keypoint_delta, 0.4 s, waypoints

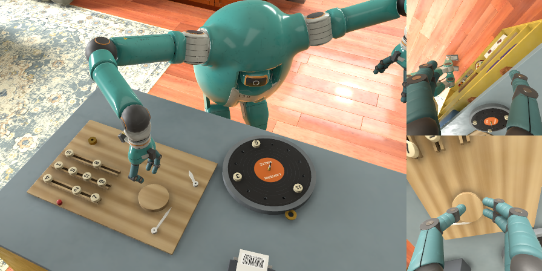R -172 897 630, -1 100 -2, 55 2 83, 30, tips 0 -24 145, 12 23 147, -12 23 147. L 630 801 930, 0 100 0, 23 0 -97, 126, tips 0 75 145, 12 -74 147, -12 -74 146. Base. Camera 986, 0 75 66, 100 0 0

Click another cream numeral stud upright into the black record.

R356510505506502497495500513t500501500i500500500m500500500 L500500500500500500500500500i500501500m500500500 B500500500
